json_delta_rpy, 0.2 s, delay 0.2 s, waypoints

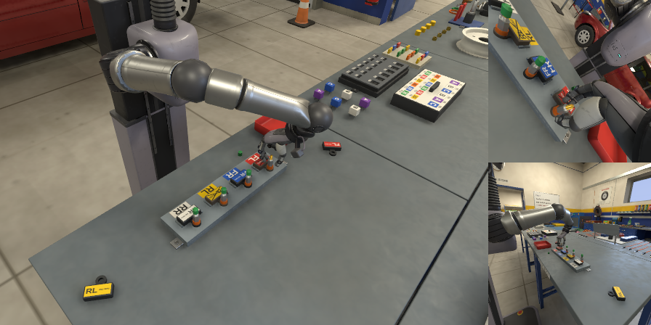R 451 23 903, 0 0 -100, -98 -18 0, 24, tips 12 21 104, 20 58 106, 5 58 105, -8 33 56. Base. Camera 852 -548 1524, -49 55 -68, 72 69 4

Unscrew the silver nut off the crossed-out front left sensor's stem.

{"arm": {"position": {"x": 0.2, "y": -0.9, "z": 0.3}, "rotation": {"roll": 0.1, "pitch": 0.1, "yaw": -57.3}, "thumb": {"thumb_x": 0.1, "thumb_y": 0.0, "thumb_z": 0.0}, "index": {"index_x": 0.6, "index_y": 0.8, "index_z": 0.0}, "middle": {"middle_x": 0.0, "middle_y": 0.2, "middle_z": 0.0}, "ring": {"ring_x": 0.0, "ring_y": 0.1, "ring_z": -0.6}}, "base": {"forward": 0.2, "left": 0.4, "turn_left": 0.0}}
